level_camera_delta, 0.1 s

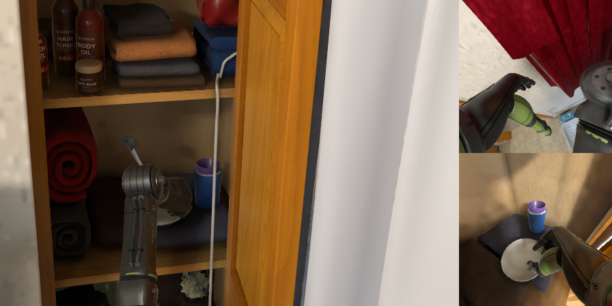R -112 836 1469, -29 80 52, 85 -3 53, 14, tips 15 26 125, 15 67 126, 6 43 74, -10 40 66, -22 40 59. L -775 640 666, 0 100 0, 28 0 -96, 96, tips 15 12 123, 21 -106 124, 4 -106 125, -13 -107 122, -28 -104 102. Camera 923, 2 43 90, 100 -4 0

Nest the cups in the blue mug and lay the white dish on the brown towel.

R496499506498483494500t500499500i500500500m500500500r500500500l500500500 L500500500
